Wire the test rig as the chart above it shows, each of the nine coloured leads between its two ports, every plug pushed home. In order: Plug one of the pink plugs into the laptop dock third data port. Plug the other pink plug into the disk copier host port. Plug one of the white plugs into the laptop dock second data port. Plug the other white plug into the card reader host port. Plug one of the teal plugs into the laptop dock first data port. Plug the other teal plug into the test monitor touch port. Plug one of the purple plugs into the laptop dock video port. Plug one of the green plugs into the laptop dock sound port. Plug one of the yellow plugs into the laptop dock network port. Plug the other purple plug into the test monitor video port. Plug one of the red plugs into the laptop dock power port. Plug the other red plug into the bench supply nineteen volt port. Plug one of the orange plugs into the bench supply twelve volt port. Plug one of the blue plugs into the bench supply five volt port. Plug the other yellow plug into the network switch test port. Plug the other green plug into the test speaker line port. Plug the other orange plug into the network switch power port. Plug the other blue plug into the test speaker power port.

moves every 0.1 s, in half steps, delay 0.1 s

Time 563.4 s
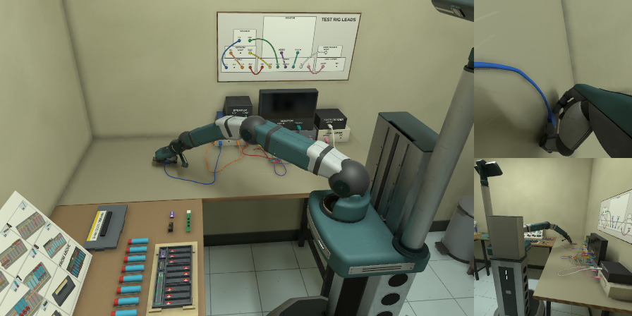C530 R420700583499581559400497501012t517528606i517566608m506543574e513620506

Ri500495500
Ri500495500
Rt500498500i500495500
Rt500499499i500499499
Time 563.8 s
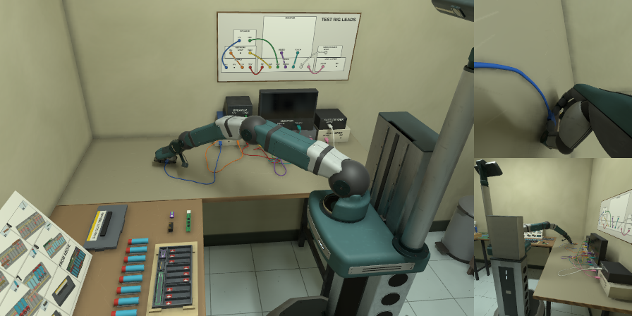C530 R420700583499581559400497501005t518532606i518560608m506543574e513620506

Rt500502499i500498498m500500497
hold
Rt501504499i501497499m500500497
Rt500502499m500500497
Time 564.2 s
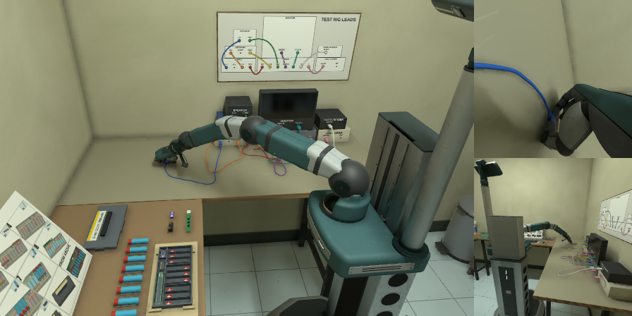C530 R420700583499581559400497501005t517532606i518559607m506543572e513620506

Rt500501499i500498499m500500497
Rm500500497
R505502497506496500500
R516502490516490500500
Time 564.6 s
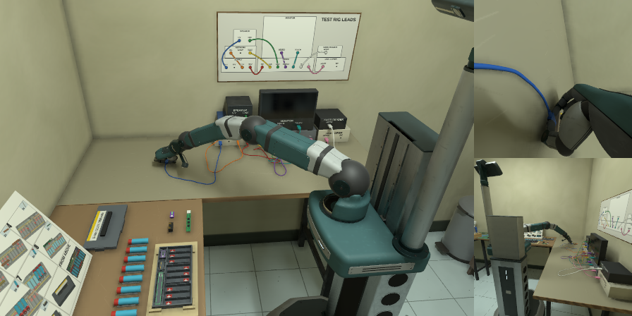C530 R420700583498581559400497501004t517532606i518560608m507543568e513620506

R530502484527486503500
R541502480536482502500
R540502482538482502500i501497499
R528502487536486502500i501496499
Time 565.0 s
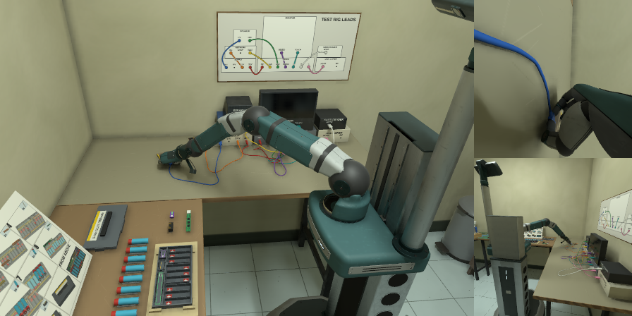C530 R426700580490567573401497490004t517532606i518560608m507543568e515610505

R514502493524490503500t501502500m500501499
R506502500511496502500m500501498
hold
Rt500502499m500500498
